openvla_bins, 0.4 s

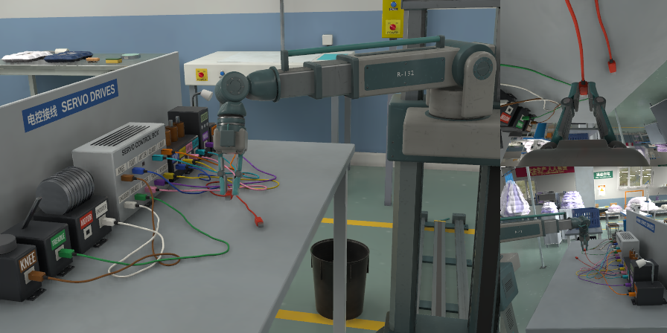R -46 50 1388, -2 100 -8, 99 1 -15, 14. Base. Camera 537, -4 -95 -30

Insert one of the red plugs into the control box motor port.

112 117 139 130 182 144 0 128 128 128
